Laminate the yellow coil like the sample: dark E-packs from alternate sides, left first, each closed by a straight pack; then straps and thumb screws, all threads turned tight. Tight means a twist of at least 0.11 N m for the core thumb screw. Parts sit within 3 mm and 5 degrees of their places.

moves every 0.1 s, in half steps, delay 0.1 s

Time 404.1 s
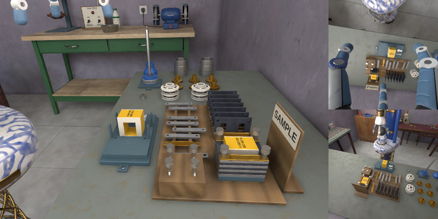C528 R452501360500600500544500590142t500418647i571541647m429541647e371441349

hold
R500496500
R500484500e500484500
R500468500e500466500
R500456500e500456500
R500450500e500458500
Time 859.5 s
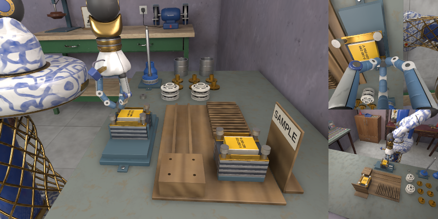C528 R464561386500600500441500581012t500485646i512507646m487507646e446451450

R500500500500532500500i501501500m499501500
R500500500500510500500t500498500i502501500m498501500
R498500499500502500500t500497500i502502500m497501500
Rm498501500
Ri503502500m498501500
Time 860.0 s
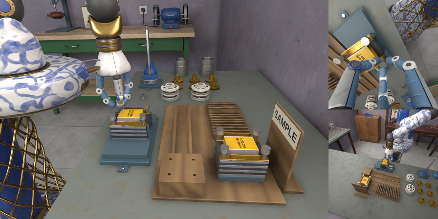C528 R464561386500600500460500592018t500483646i515508647m485508646e446453451

R501498498500496500500t500498500m498502500
R501498498500478500500
R500500500500454500500i501501500
R500500500500422500500
R500500500500394500500e496478481
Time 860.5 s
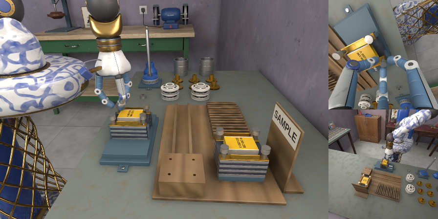C528 R464561386500600500445500583023t500480646i517510647m483510646e445452450

R500500500500386500500m500500501
R500500500498382499500
R500498500499382497500e491470473
R500498500500382500500
R500500500500384500500
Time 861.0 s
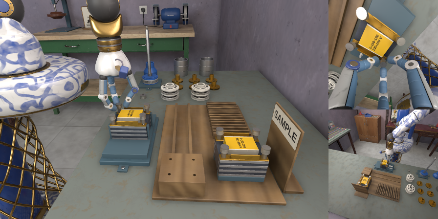C528 R464561386500600499402500481024t500480646i517510647m483510647e443443442

R500500500500382500500
R498500499500382500500e491474466
R500498500500380500500
R500498500500384500500
R500500500501382498500e490474459
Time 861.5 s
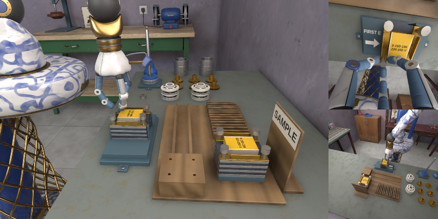C528 R464561386500600499464499407024t500480646i517510647m483510647e441436433

R500500500501384498500
R500500500500384500500
R500498500500384500500
R500498500500384500500
R500500500500382500500
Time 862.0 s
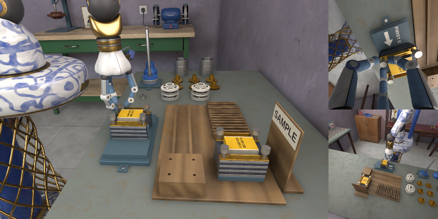C528 R464561386501600499576499435024t500480646i517510647m483510647e437429419

R500500500500384500500e492488464
R500500500500382500500
R500500500500384500500
R500500500500384500500
R500498500500384500500e491494469
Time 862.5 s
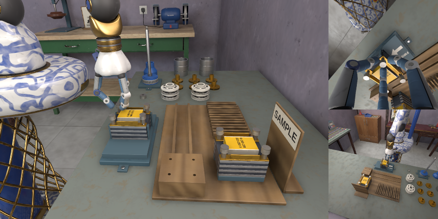C528 R464561386501600500595500531024t500480646i517510647m483510647e435426410

R500498500500382500500
R500500500500384500500
R500500500500384500500
R500500500500384500500e494498475
R500500500500384500500
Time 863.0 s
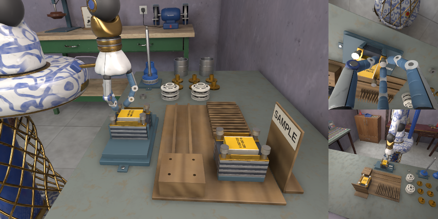C528 R464561386500600500503500600024t500480646i517510647m483510647e433425400

R500500500500388500500t500502501i497498500m503498500
R500498500500412500500t500504501i495497500m505497500
R500498500501446498500
R500500500501492498500t500506500i496498500m504498500
R498500499500536500500t500504499i496497498m505497498
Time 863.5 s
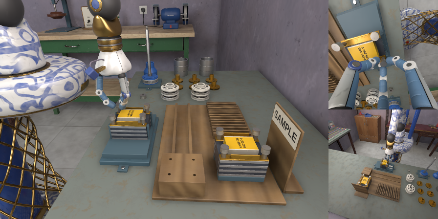C528 R464561386500600500432500573015t500484647i514508647m487508647e431425395

R500500500500576500500t500504498i494496497m506497497e509500524
R500500500502606501500t500505498i493496497m507496497
R500500500502618501500t500505498m506495497
R500500500500616500500i493498497
R500500500499616502500
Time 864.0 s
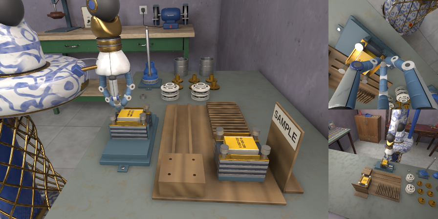C528 R464561386501600501500499600012t500486647i513506647m489507647e433425400

R500500500499618502500i493498497e507506538
R500500500500616500500
R499500502500616500500e507506535
R498500499502616501500
R499500502500616500500e509510539
